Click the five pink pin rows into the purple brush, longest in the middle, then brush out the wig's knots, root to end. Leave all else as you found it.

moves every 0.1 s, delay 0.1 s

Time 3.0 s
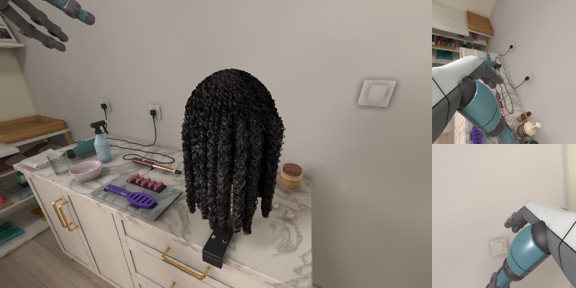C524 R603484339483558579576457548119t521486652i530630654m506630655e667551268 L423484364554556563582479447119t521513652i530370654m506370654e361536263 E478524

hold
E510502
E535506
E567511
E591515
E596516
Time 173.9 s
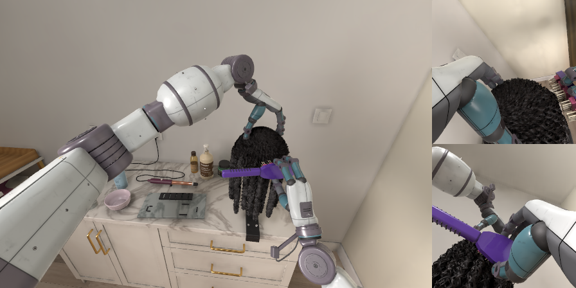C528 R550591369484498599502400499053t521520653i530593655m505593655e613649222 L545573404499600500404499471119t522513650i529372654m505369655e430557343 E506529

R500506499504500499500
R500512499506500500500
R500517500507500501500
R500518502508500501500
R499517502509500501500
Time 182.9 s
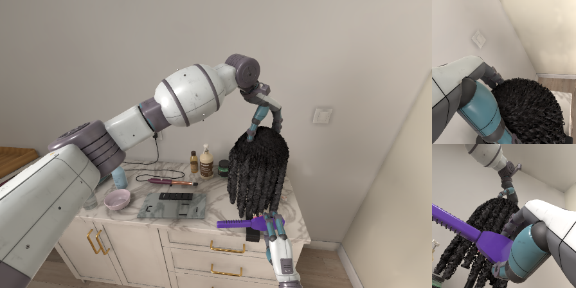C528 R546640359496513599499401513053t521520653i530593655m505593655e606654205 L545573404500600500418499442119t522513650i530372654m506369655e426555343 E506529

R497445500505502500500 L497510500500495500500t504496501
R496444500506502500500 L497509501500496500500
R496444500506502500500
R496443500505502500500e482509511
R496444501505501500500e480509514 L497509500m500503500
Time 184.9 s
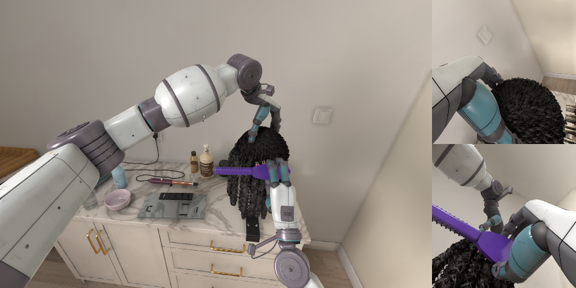C528 R544593369503493600500400493053t521519653i530593655m505593655e594660221 L545573404500600500423500437119t522513651i530372654m506369654e426554343 E506529

R500516502509500500500
R499515502509500500500
R499513503509500499500 Lm500504501
R499511503509500499500
R499512504509500500500
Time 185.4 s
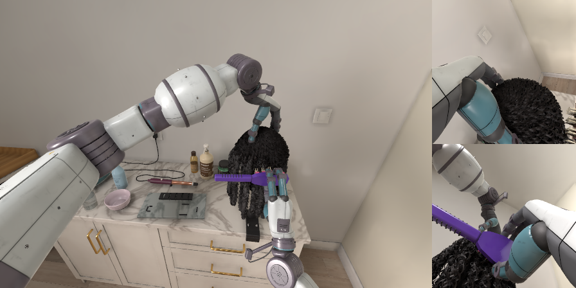C528 R544600369503478597500403478053t521519653i530593655m505593655e602656226 L545573404500600500423500437119t522513651i530372654m506369655e426554343 E506529

R499514507509500500500
R499518511508500500500
R499520513507500500500
R499524513504500500500 Lm500504500
R500527514500500500500e495500511
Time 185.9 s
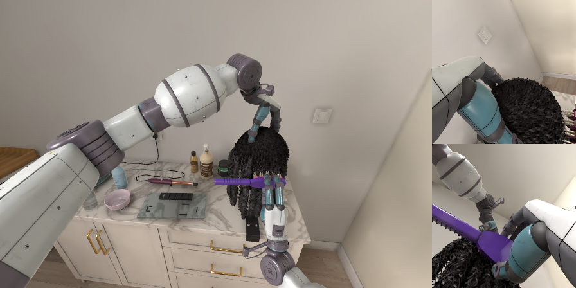C528 R544608372502462593499407463053t521519653i530593655m505593655e601655235 L545573404500600500423500437119t522513651i530372654m506370655e426554343 E506529

R500530513496500500500e496501505
R500530512490500500500e497502496
R500531510486500501500e498504487
R499536506484500501500e498505482
R499545502483500500500e497506479
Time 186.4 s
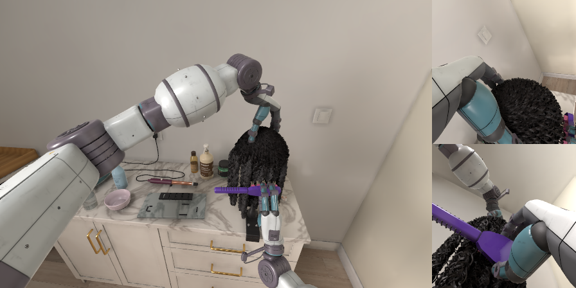C528 R544621377502469595499405469053t521519653i530593655m505593655e599655236 L545573404500600500423500437119t523513651i530372654m506370654e426554343 E506529

R499551500483500500500e496505479
R500554499484500501500e495505481
R499555499484500501500e494505483
R499555497484500500500e494505483
R499549489484500500500e496504476
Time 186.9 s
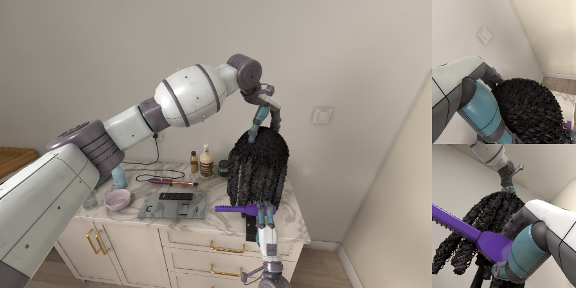C528 R544650378502500600501400500053t521519653i530593655m505593655e596658226 L545573404500600500423500437119t523513651i530372654m506370654e426554343 E506529

R499542477484500500500e499503466 Lm501503501
R499519463490500501500e504500458 L497510500499497500500
R498492457e508497458 L497510500499496500500
R498466469502501500500e507496470 L497510500500494501500
R497452485504502499500e502498484 L497510500500493501500
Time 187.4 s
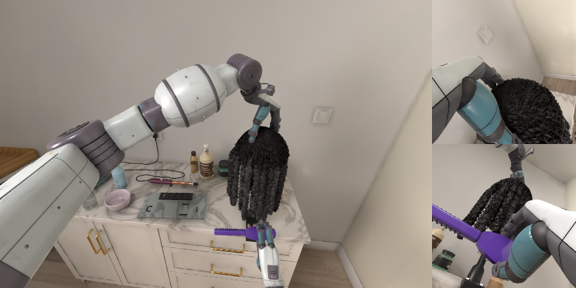C528 R543665364502519598502402519053t521519653i530593655m505593655e597659209 L545573404500600499424500435119t522513651i530372654m506369654e426554343 E506529

R497444497505502500500 L497510501500492501500
R496444500505502500500 L497510501499492500500m500504501
R496443500506502500500t504551484 L497510500500492500500
R497443500506502499500e491504504 L497510500500492501500
R497443501505502500500e490505506 L497510500500494501500
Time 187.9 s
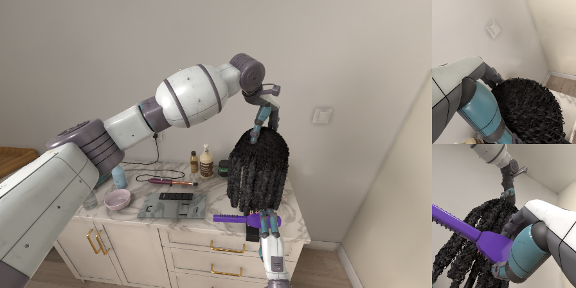C528 R542637360506512599501401512053t521519653i530592655m505593655e594659204 L545573404500600499432500427119t523513651i530372654m506369655e426554343 E506529

R497443501505502500500 L497510500499495501500
R496443500505502500500
R496444500506502499500
R496444501506502500500e480507515 Lm500504500
R497447504505502500500e479506519
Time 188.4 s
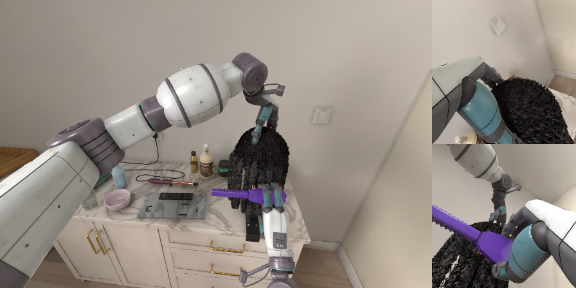C528 R540607360510504599500400504053t521519653i530592655m505593655e585663207 L545573404500600499436500423119t523513651i530371654m506369655e426553343 E506529

R499464515e484504526
R501484526502500500500e492502530
R502497527 Lm500505501
R501500520
R500501510
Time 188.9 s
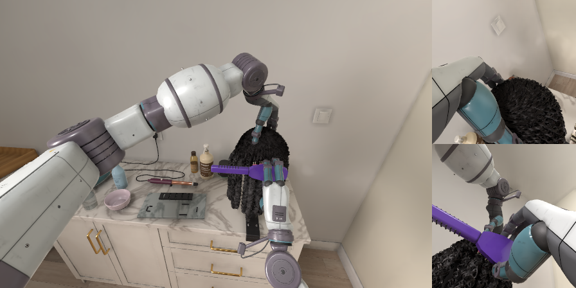C528 R541591368511499599500400498053t521519653i530592655m505593655e578665219 L545573404500600499436499423119t523513651i530371654m506369654e426553343 E506529

Lt502496501
Lt502497501
hold
hold
hold
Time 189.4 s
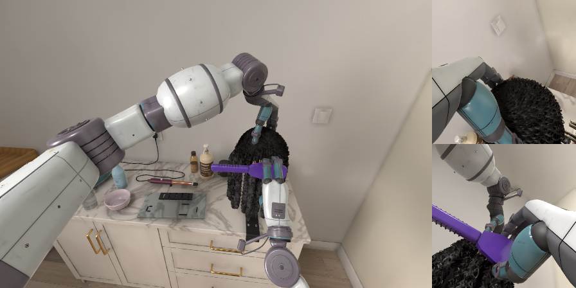C528 R540591369511499599501400498053t520519653i530592655m505593655e578665221 L545573404500600500436500423119t523512651i530371654m506369654e426553343 E506529

hold
R500503503502501500500 L497511500m501506501
R499505500504501501500
R499511499506500501500
R499517500508500500500
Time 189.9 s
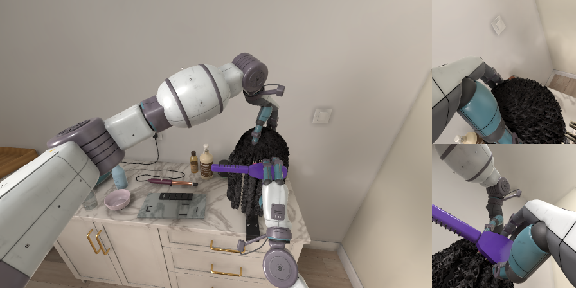C528 R541592369512496599501400496053t520519653i530592655m505593655e580664221 L545573404500600499436500423119t523512651i530371654m506369654e426553343 E506529

R500519501509500499500
R499517501509500499500
R499515502509500499500 L497511500
R499513503508500499500 Lm500506501
R500512504508500499500
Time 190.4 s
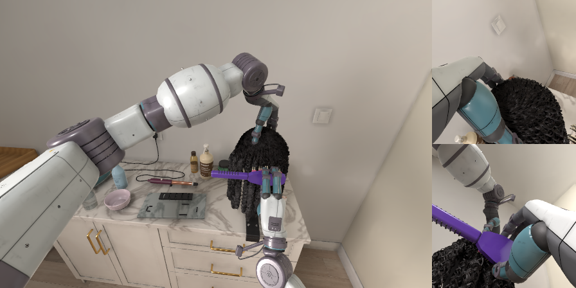C528 R540599368511481597500402480053t520519653i530592655m505593655e591660225 L545573404500600499436500423119t523512651i530371654m506369654e426553343 E506529

R500512504509500498500
R500515507509501498500 Lt501497501
R500518511508500499500
R500522514506500500500 Lt501496501
R501524515504501500500e496498518 Lm500506501
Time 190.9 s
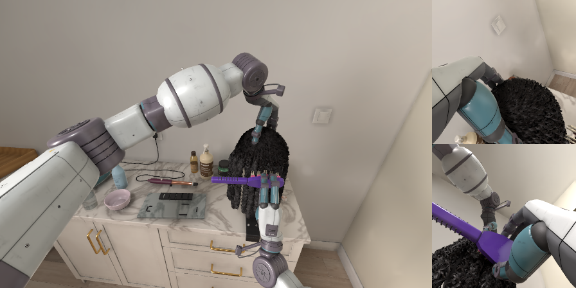C528 R541606370510465593498406465053t520519653i530592655m505593655e595658233 L545573404500600499436500423119t523513651i530371654m506370654e426553343 E506529

R501527515500501500500
R501529514496501500500
R500530512491500501500
R500531510486500502500
R501537506484500502500 Li499516504
